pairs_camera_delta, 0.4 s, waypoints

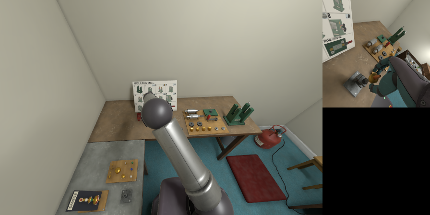R 28 54 858, 0 71 71, 95 -21 21, 35, tips 15 22 124, 24 71 125, 6 71 125, -10 41 61, -22 39 57. Base. Camera 1611, 0 -70 -71

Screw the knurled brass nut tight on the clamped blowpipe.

position x=+0 y=+1 z=+0 rotation rx=+0.4 ry=-39.2 rz=-39.6 grip=-1 thumb thumb_x=+0 thumb_y=+0 thumb_z=+0 index index_x=+0 index_y=+0 index_z=+0 middle middle_x=+0 middle_y=+0 middle_z=+0 ring ring_x=+0 ring_y=-2 ring_z=+4 little little_x=+1 little_y=-1 little_z=+3 | base forward=+0 left=+0 turn_left=+0.0
